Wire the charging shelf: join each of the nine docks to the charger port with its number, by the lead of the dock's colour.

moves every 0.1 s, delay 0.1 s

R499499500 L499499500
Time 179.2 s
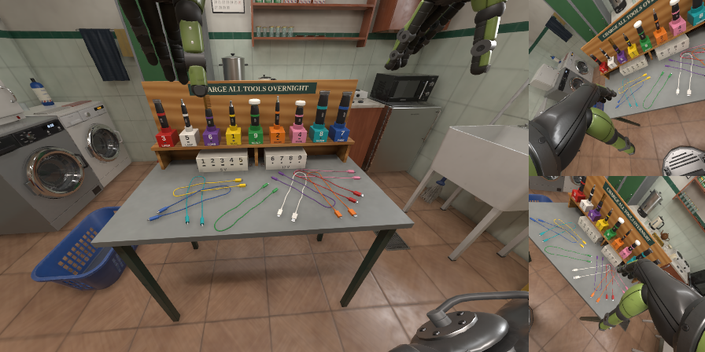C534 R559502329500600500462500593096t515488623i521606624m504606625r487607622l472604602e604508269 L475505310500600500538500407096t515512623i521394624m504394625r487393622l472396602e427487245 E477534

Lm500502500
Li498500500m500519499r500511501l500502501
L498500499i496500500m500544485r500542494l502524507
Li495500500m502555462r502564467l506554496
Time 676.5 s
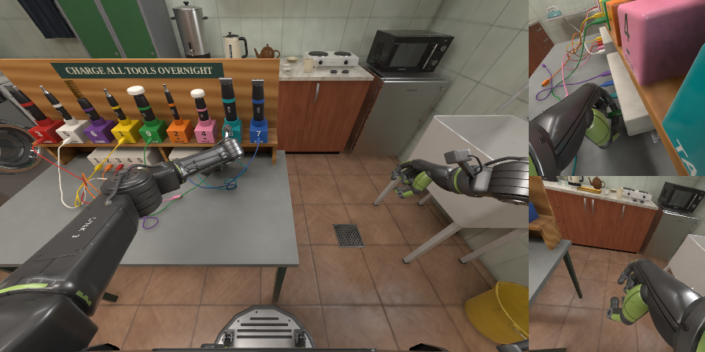C546 R590598334458589516527496596016t517525607i517569608m507543574r490540566l479539559e615508245 L439630389493590543600504509000t514463605i518442608m506454562r490457556l478458551e425575309 E500546

L499499500t500502500i500498500
L500499499t500503500i499495500
L501494496t501507501i499493499m500501503r500501502l500501501e498495501
L500488493t502503500i500498499m500501505e493492501
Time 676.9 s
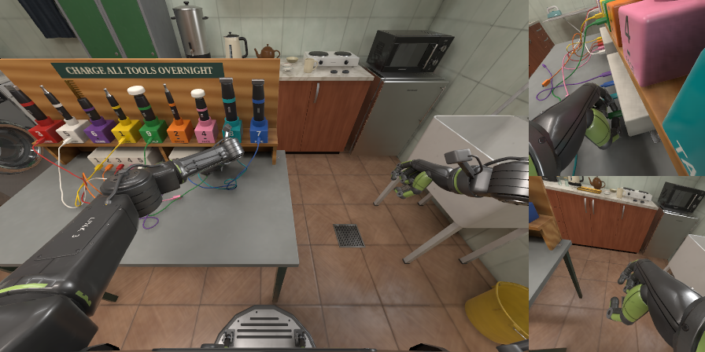C546 R590598334458589516528496596016t517525607i517569608m507543574r490540566l479539559e615508245 L440629388493590543600504509006t514467606i518438608m506455563r490457556l478458551e425574309 E500546

L499484487t502509501i499493500m500502507r500502506l501502505
L499483480t502506501m500501507r500501504l501501504
L498480472500501499500t502505500m500500506
L496480466499502499500m500500504r500500502l500500502
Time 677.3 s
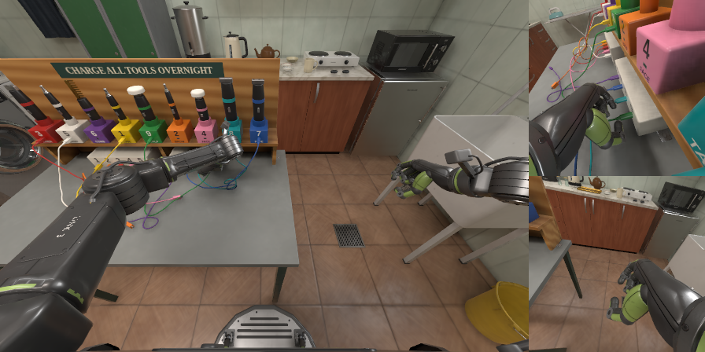C546 R590598333458589516527496596016t517525607i517569608m507543574r490540566l479539559e615508245 L440622380493590544600503508016t516475607i517431608m506457571r490459561l479460555e416571307 E500546

L490484468500508500500m500500503
L485489474500514500500r500500502l500500502e460491483
L482495481500517500500r500500502l500500502
L482499488500518500500r500500502
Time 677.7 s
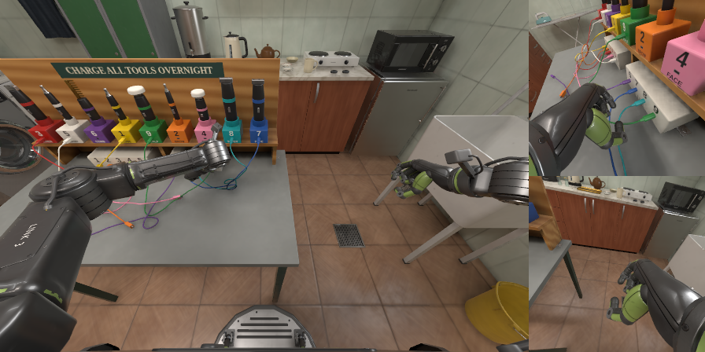C546 R590598334458589516527496596016t517525607i517569608m507543574r490540566l479539559e615508245 L435617369501590545599503490017t517475606i517431608m506457574r490459563l478460557e399568300 E500546

L482501491500519500500r500500502l500500502
L482501492501519499500
L481501492501518499500r500501501
L481501491501518500500l501501501
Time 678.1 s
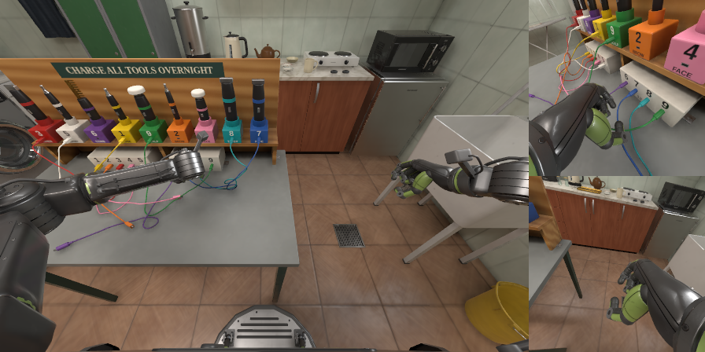C546 R590598334458589516527496596016t517525607i517569608m507543574r490540566l479539559e615508245 L428618366514589543593503463017t517475606i517431608m506457574r490459565l478460559e385567289 E500546

L481501491500519500500e473491470
L482501492500519499500e475490469
L482500492501519499500
L482501492501519499500
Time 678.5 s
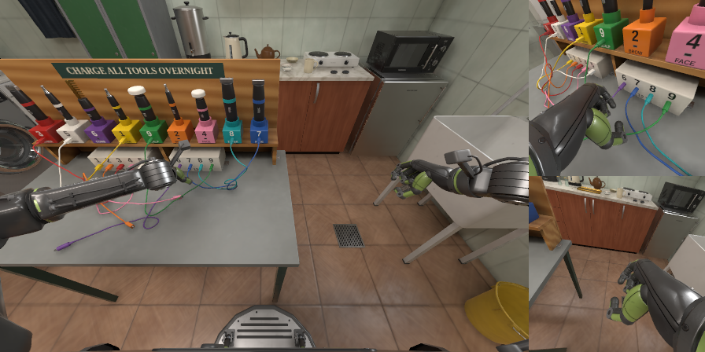C546 R590598334458589516527496596016t517525607i517569608m507543574r490540566l479539559e615508246 L420619362526589538578504438017t517475606i517431608m506457574r490460566l479461560e374563275 E500546

L482501492501519499500
L482501492501518499500
L482501492500518499500
L482500493500519499500
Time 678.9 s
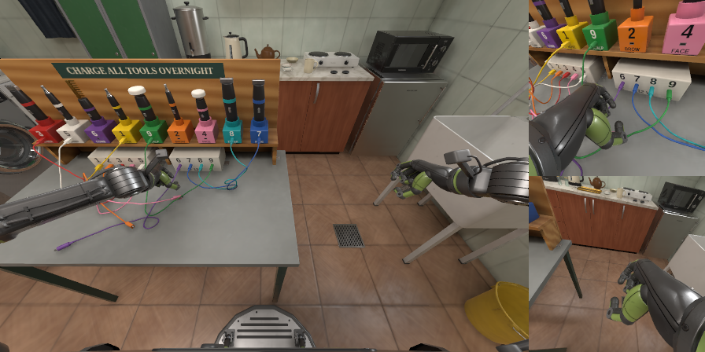C546 R590598334458589516527496596016t517525607i517569608m507543574r490540566l479539559e616508246 L413620359536588529558503418017t517475606i517431608m506457574r490460566l479461560e368561263 E500546

L482500493501519499500
L484502492501519499500
L487505494501518499500
L490508496501516500500
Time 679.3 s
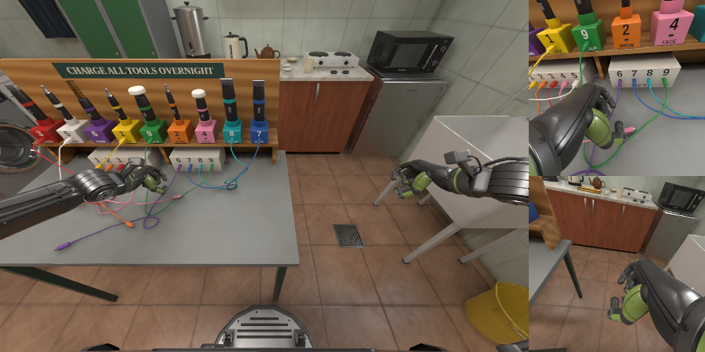C546 R591598334458589516527496596016t517525607i517569608m507543574r490540566l479539559e616508246 L406621356545587519533504406017t517475606i517431608m506457574r490460566l479461560e365558256 E500546

L497513498500511500500
L503515500500506500500
L505511500
hold
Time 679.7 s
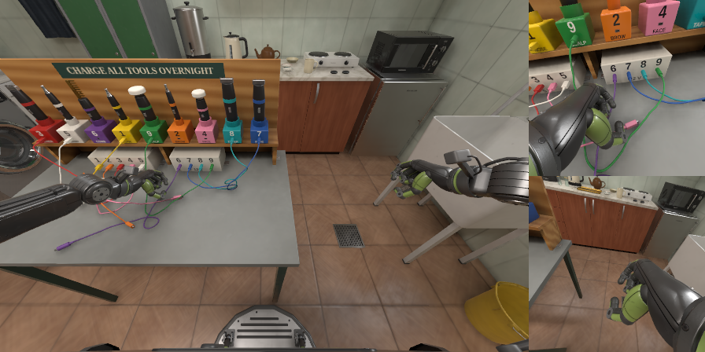C546 R591598334458589516528496596016t517525607i517569608m507543574r490540566l479539559e616508246 L406627355546587514522504403017t517475606i517431608m506457574r490460566l479461560e366559258 E500546

hold
hold
L505507498500498500500t500497500i500504499l500500499
L510515497501496500500t501487496i502513494m500500498r500499498l500500498
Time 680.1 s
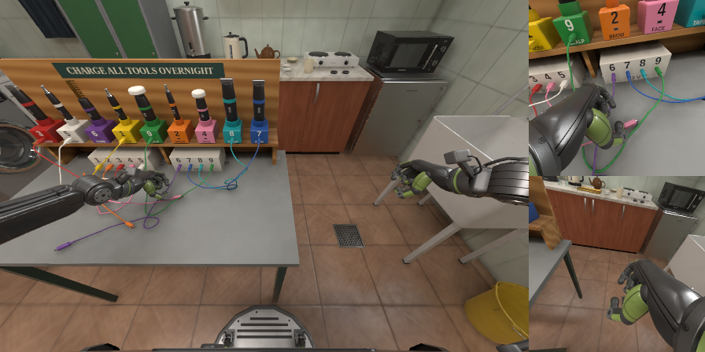C546 R590598334458589516527496596016t517525607i517569608m507543574r490540566l479539559e616508246 L407628355546588515524504403016t517475606i517431608m506457574r490460566l479461560e366560258 E500546

L512517496501496500500t500495499i501505498m500500499r500499500l500500499
L510515496501496500500t502485494i503513493m500500498r500499498l500499498
L506514497t500503501i500500502m500500501r500500501l500500501
L503511498500499500500t501494498i501508498m500500499r500500499l500500499e502503505
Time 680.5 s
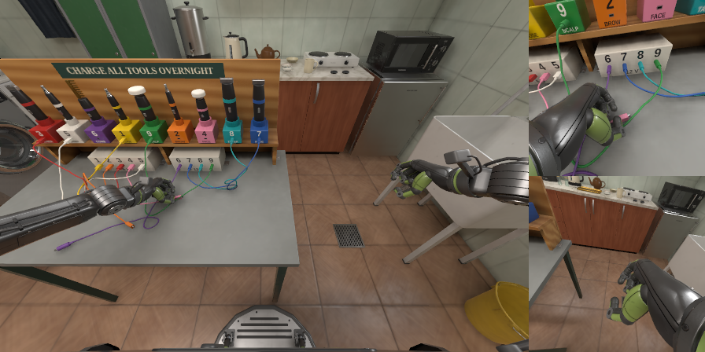C546 R590598334458589516527496596016t517525607i517569608m507543574r490540566l479539559e616508246 L411636354545587518529505404000t518462602i520444603m506457573r490459564l479461558e367564259 E500546

L501509499t499509504i498492505m500500502r500500502l500500502
L500510499t499508504r500500501l500500501
L499510499t498511506i498490505
Lt498510506i498493503
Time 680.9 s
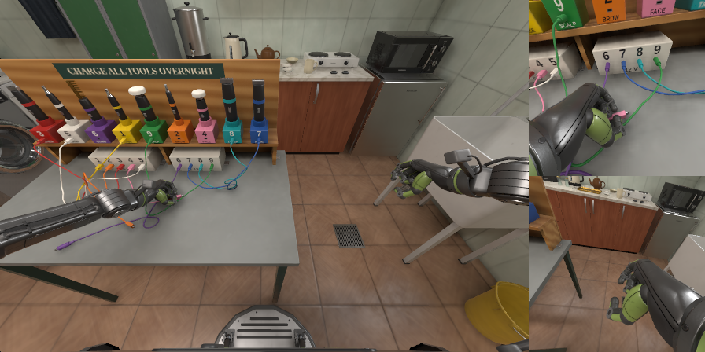C546 R590598334458589516527496596016t517525607i517569608m507543574r490540566l479539559e615508246 L411637355545587519529506404004t519465601i518437608m506457574r490459566l479461560e367564261 E500546

Lt497511507i500498500
Lt497511508i500501500
Lt496510508i500501500
Lt497506505i500501500
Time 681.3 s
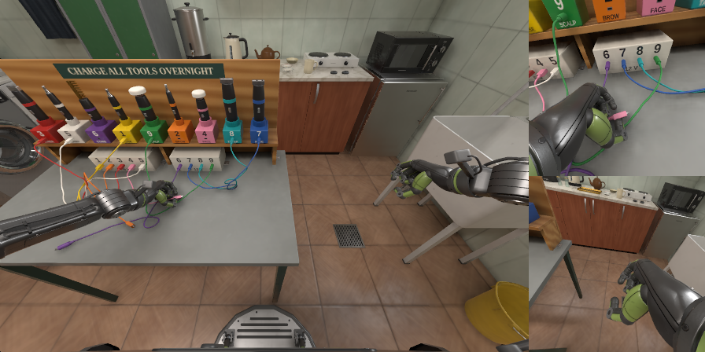C546 R590598334458589516528496596016t517525607i517569608m507543574r490540566l479539559e615508246 L411639355545587518529505404015t518475608i517435608m506457574r490459566l479461560e367565261 E500546

L500503500t498500501
Lt499498500
L500502499t499497500
L500499500t499497500
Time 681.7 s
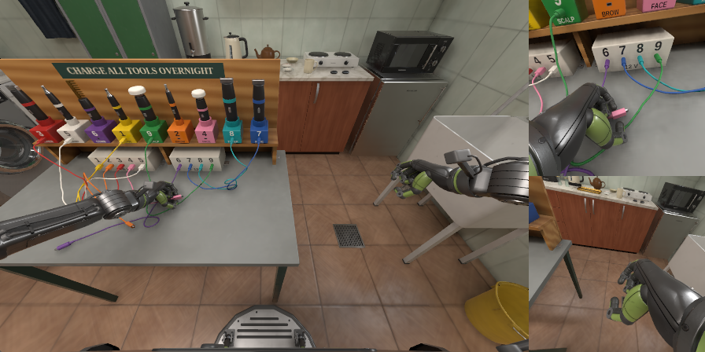C546 R590598334458589516527496596016t517525607i517569608m507543574r490540566l479539559e615508246 L411639354545587518529505404014t517475608i518435608m506457574r490459566l479461560e367564261 E500546

L499496500t499496500
Lt499496499
L499498500t500497499
Lt501499499
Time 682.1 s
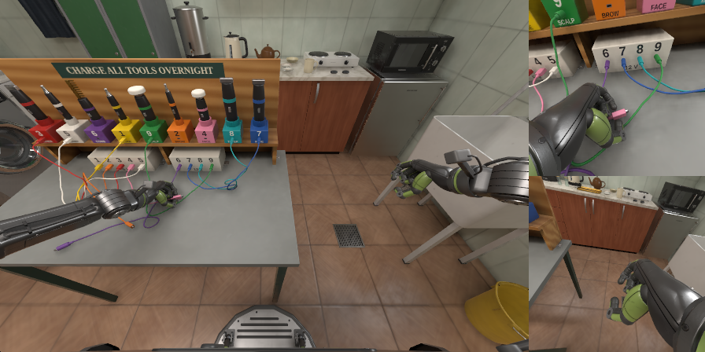C546 R590598334458589516527496596016t517525607i517569608m507543574r490540566l479539559e615508246 L411638354545587518529505404010t516471607i518435608m506457574r490459566l479461560e367564260 E500546

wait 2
L500499500
L500500500t501496500i501505500
L500500500
Lt500496500i500505500
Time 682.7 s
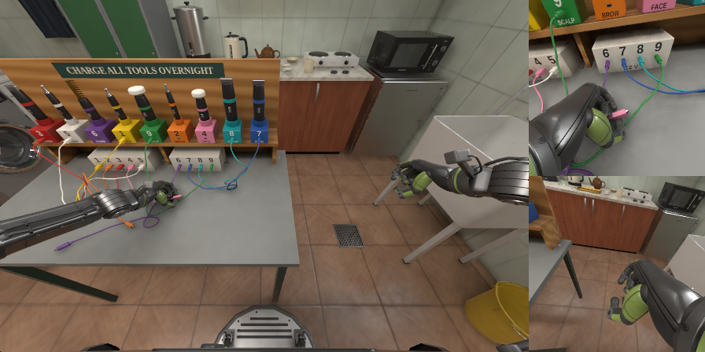C546 R590598334458589516527496596016t517525607i517569608m507543574r490540566l479539559e615508246 L411638354545587518529505404006t518468607i518439608m506457574r490459566l479461560e367564261 E500546

Li500505500
Lt500498500i501505500
Lt500498500i501506500
Lt501498498i501505498
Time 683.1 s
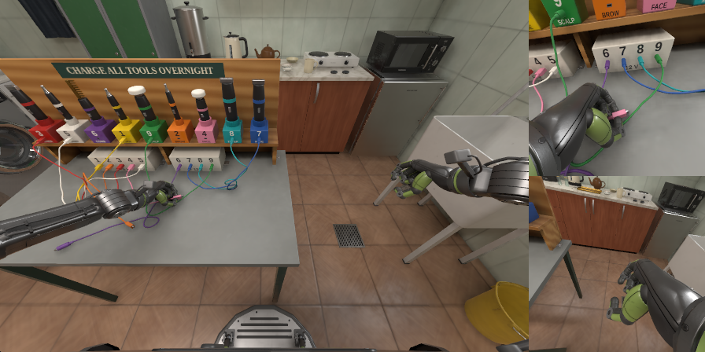C546 R590598334458589516527496596016t517525607i517569608m507543574r490540566l479539559e615508246 L411638354545587518529505404001t517466607i519443609m506457574r490459566l479461560e367564261 E500546

Lt501488493i502513492m500500497r500500498l500500498
Lt503479487i504519486r500500497l501500497
Lt503477486i504521484m500500497
L500498499t503477485m500500497r500500497l501499497
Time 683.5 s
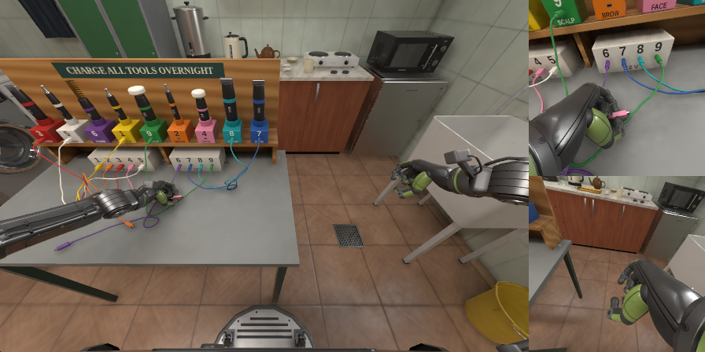C546 R590598334458589516527496596016t517525607i517569608m507543574r490540566l479539559e615508246 L411638354545587518529505404000t517466607i519444609m506457572r491459563l479461557e367564261 E500546

L500492499m500500497r499500497
L500483499i505522483m500500497l500500498
L500474499t504477485m500500497r500500497l500500498
L501469500499499500500
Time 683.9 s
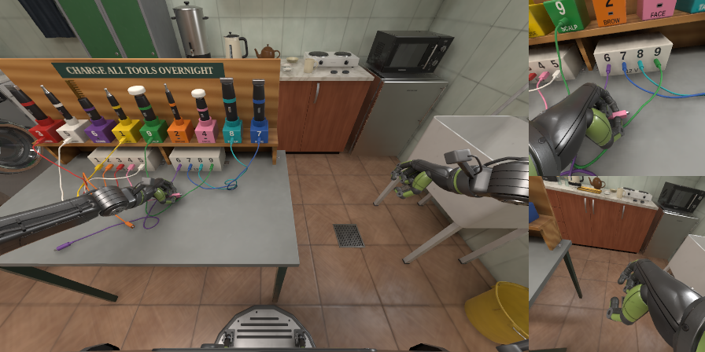C546 R590598334458589516527496596016t517525607i517569608m507543574r490540566l479539559e616508246 L411632354545587518529505404000t517465607i519444609m507456568r490460560l479460554e366562259 E500546

L503470502495496500500m500500497r500499497l500499498
L507474504490493500500
L511481505486491499500m500500497r500499498l500499498
L511487505485490498500
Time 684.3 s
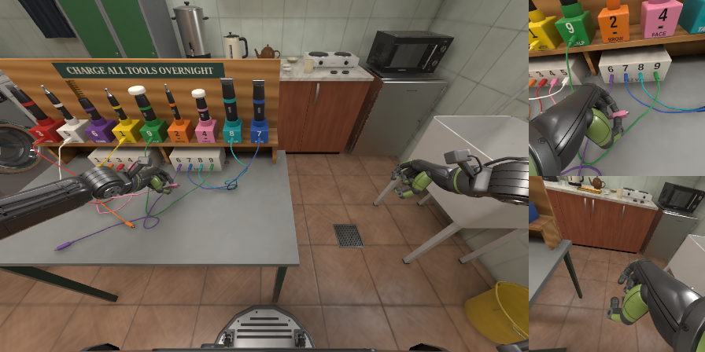C546 R591598334458589516528496596016t517525607i517569608m507543574r490540566l479539559e616508246 L414621356544589510538492408000t517465607i519444609m507456565r490459557l478459552e367558262 E500546

L511490506485489497500
L510491505485489496500m500499499r499499499l500499499
L509491505486489495500e510492522
L509491505486488495500e511494521
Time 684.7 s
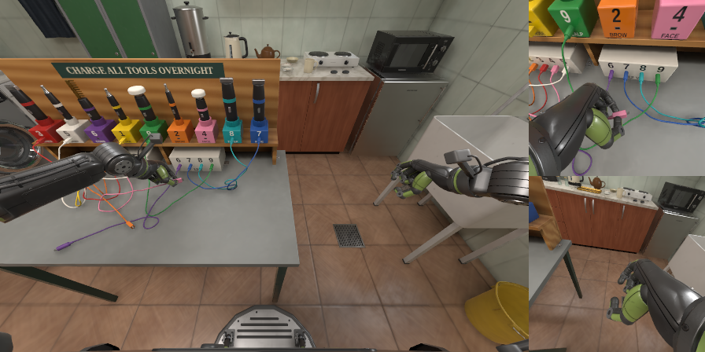C546 R590598334458589516527496596016t517525607i517569608m507543574r490540566l479539559e615508246 L419617358549587498551469420000t517465607i519444609m507456563r490458556l478458551e371556271 E500546

L509491505487488494500e510496518
L509492504487488492500
L509492504488488492500
L509492504489489491500
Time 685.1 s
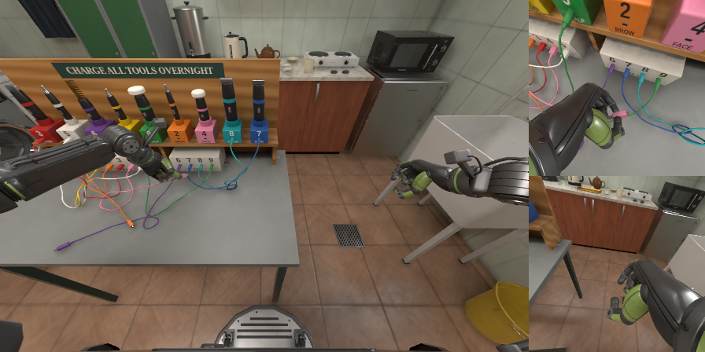C546 R590598334458589516528496596016t517525607i517569608m507543574r490540566l479539559e615508245 L423614360560580491560448439001t517465607i519444609m507455563r490458556l478458551e376555279 E500546

L508492504489489490500
L507492503490488489500
L508492503491487489500
L508493503492487489500
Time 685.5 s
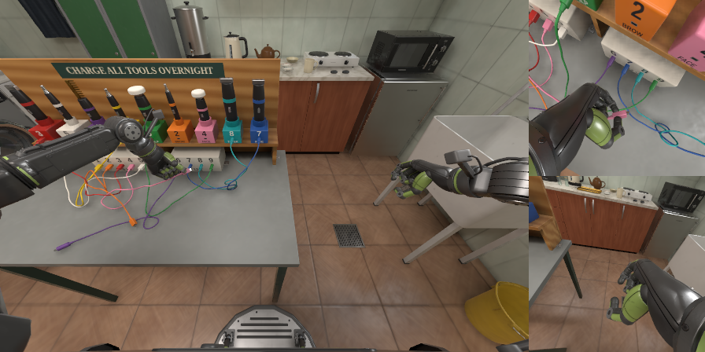C546 R590598334458589516528496596016t517525607i517569608m507543574r490540566l479539559e615508245 L427610361574567492559431459001t517465607i519444609m507455563r490458556l478458551e379555283 E500546

L508494502492488488500
L507494502493488488500
L507493502494487487500
L508493502495487487500
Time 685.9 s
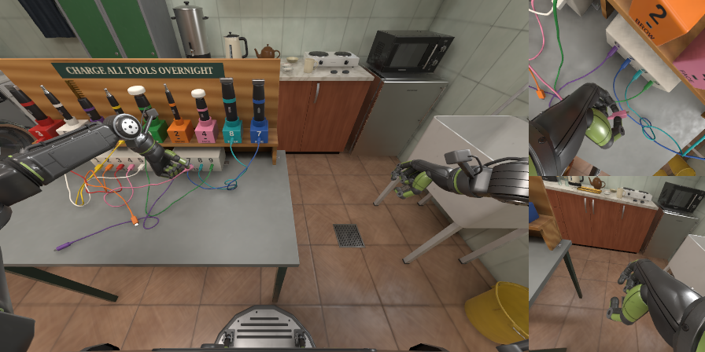C546 R590598334458589516527496596016t517525607i517569608m507543574r490540566l479539559e615508245 L431607363586552501551417478001t517465607i519444609m507455563r490458556l478458551e379557284 E500546

L508494501496487487500
L508494501496487487500
L508493501497487486500
L508494501498487486500e494503491
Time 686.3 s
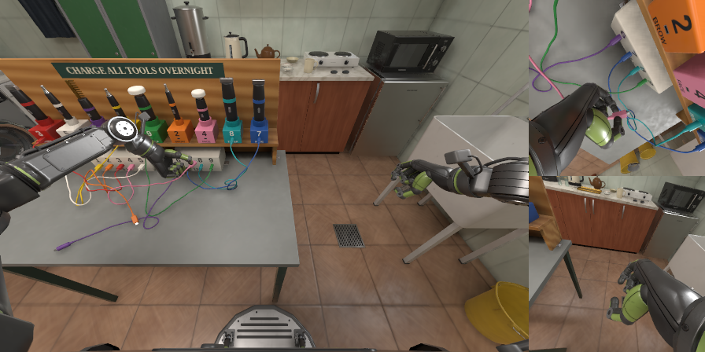C546 R590598334458589516527496596016t517525607i517569608m507543574r490540566l479539559e615508245 L435604365593534516535407492001t517465607i519444609m507455563r490458556l478458551e378560281 E500546

L508494501499487486500e494501492
L509494501500487486500e494505491
L508495503500487487500
L508495507501487487500
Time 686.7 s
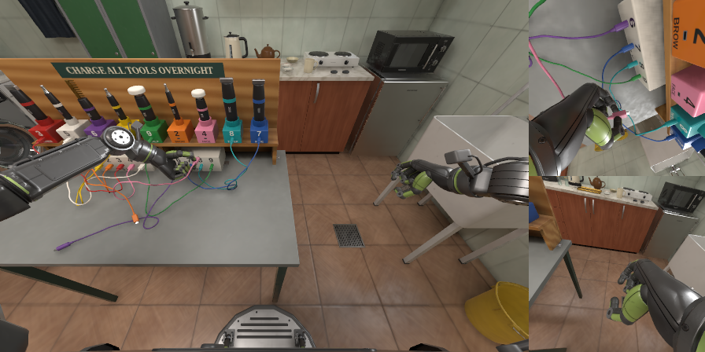C546 R590598334458589516527496596016t517525607i517569608m507543574r490540566l479539559e615508245 L439601367593515534516401499001t517465607i519444609m507455563r490458556l478458551e375561277 E500546

L507497518501489489500
L506499528501492492500
L504500529501495496500
L501501523
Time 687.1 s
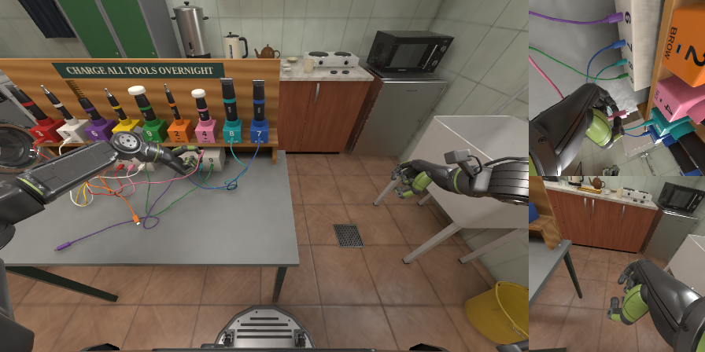C546 R590598334458589516528496596016t517525607i517569608m507543574r490540566l479539559e615508246 L441600378589503546504400499001t517465607i519444609m507455563r490458556l478458551e379565282 E500546

L500499512
hold
hold
hold
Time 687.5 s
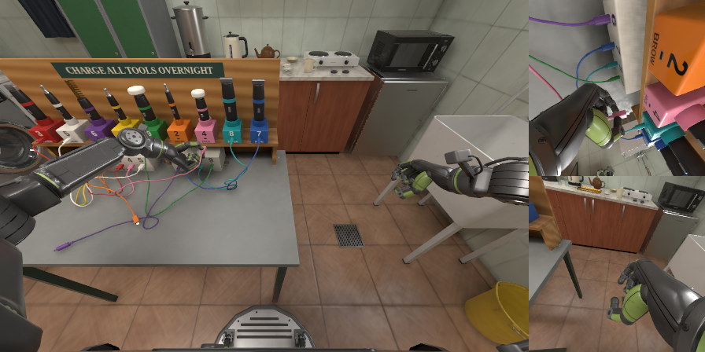C546 R590598334458589516528496596016t517525607i517569608m507543574r490540566l479539559e615508245 L441600381589503546504400498001t517465607i519444609m507455563r490458556l478458551e381566284 E500546

hold
hold
hold
hold
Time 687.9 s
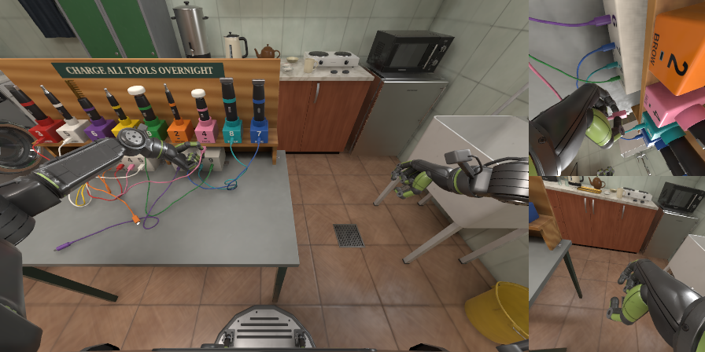C546 R590598334458589516528496596016t517525607i517569608m507543574r490540566l479539559e615508245 L441600381589503546504400498001t517465607i519444609m507455563r490458556l478458551e381566284 E500546

hold
hold
hold
hold
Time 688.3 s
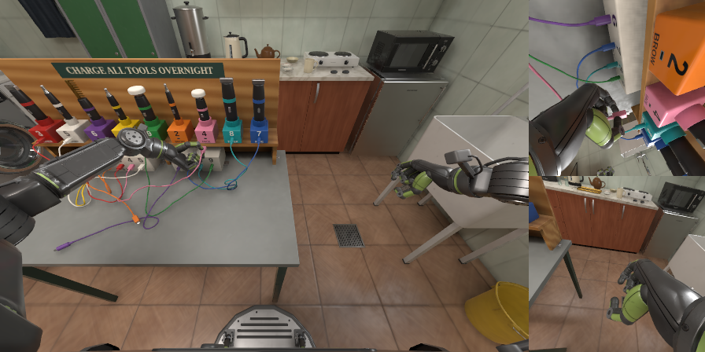C546 R590598334458589516527496596016t517525607i517569608m507543574r490540566l479539559e615508245 L441600381589503546504400498001t517465607i519444609m507455563r490458556l478458551e381565284 E500546

L499497507498499500500
L497496514495498501500
L498495517495498501500
L498496514495498501500
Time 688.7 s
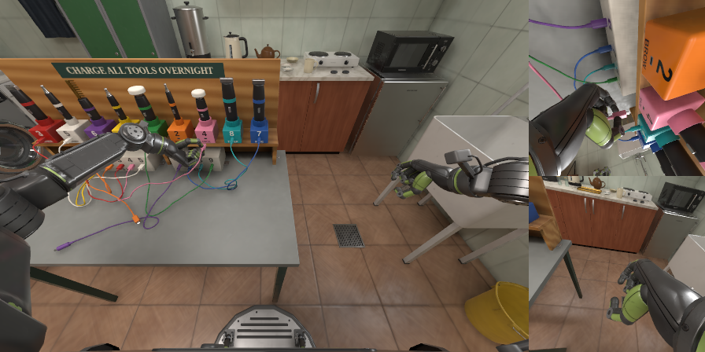C546 R590598334458589516528496596016t517525607i517569608m507543574r490540566l479539559e615508245 L440600386588506547505400504001t517465607i519444609m507455563r490458556l478458551e385565289 E500546

L499496508497498500500
hold
hold
hold
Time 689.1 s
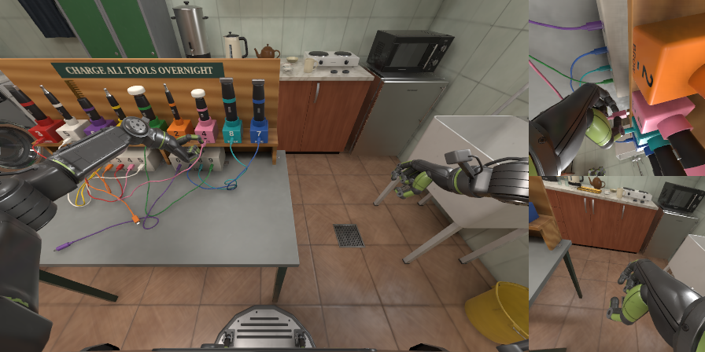C546 R590598334458589516528496596016t517525607i517569608m507543574r490540566l479539559e615508245 L440599388587507549505400507001t517465607i519444609m507455563r490458556l478458551e387564291 E500546

hold
hold
L499499504
L499499509500500501500
L500499508
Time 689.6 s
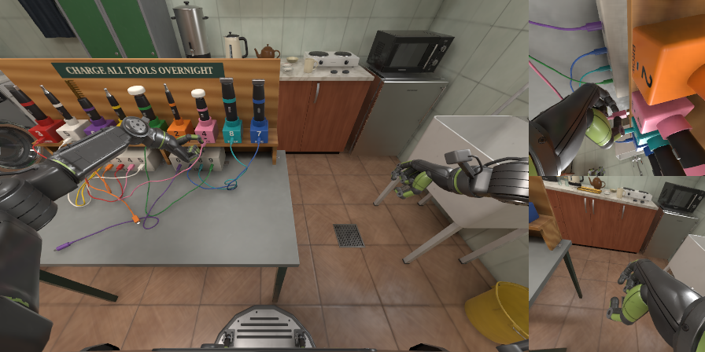C546 R590598334458589516527496596016t517525607i517569608m507543574r490540566l479539559e615508245 L440599390587508549505400507001t517465607i519444609m507455563r490458556l478458551e389564293 E500546

L499499504
L498498501
L497497501
L499498501
